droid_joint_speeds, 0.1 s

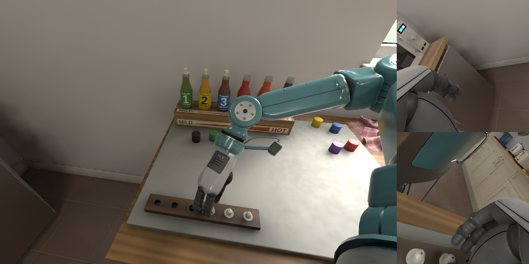R joints -48 109 50 129 130 -52 -70, 350 -200 59, -3 10 -99, -25 96 10, 23, tips 15 28 124, 24 66 125, 6 66 125. L joints 126 84 -58 118 96 -105 34, 402 398 323, 0 0 -100, -100 0 0, 96, tips 15 12 123, 21 -106 124, 4 -106 125. Torso joints 184. Base. Head -36 39. Camera 193 -50 447, 63 -45 -63, -58 -81 0

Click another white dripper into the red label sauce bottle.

[-0.08, 0.03, -0.05, -0.03, -0.03, 0.08, -0.07, 0.75, 0.000, 0.000, 0.000, 0.000, 0.000, 0.000, 0.000, 0.000, 0.000, 0.00, 0.00, 0.00, 0.00, 0.00, 0.00, 0.00, 0.00, 0.000, 0.000, 0.000, 0.000, 0.000, 0.000, 0.000, 0.000, 0.000, 0.000, 0.000, 0.000, 0.00, 0.00, 0.00]
